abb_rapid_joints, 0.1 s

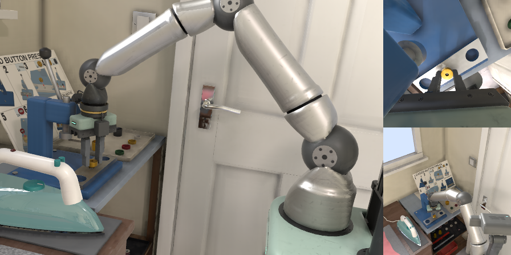R joints 17 39 19 91 -15 53 37, 604 -33 57, 0 1 -100, -50 -87 0, 28. Torso joints 493. Base. Camera 194 852 445, 17 -95 -28, -97 -21 11
MoveAbsJ [17.0,38.7,19.5,90.9,-14.6,53.2,37.2], vmax, fine, tool0;
g_MoveTo 28.1;
Set_torso [493.4];
Set_base [0.0,0.0,0.0];

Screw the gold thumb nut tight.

MoveAbsJ [16.0,38.3,17.8,91.2,-13.7,52.6,41.4], vmax, fine, tool0;
g_MoveTo 43.1;
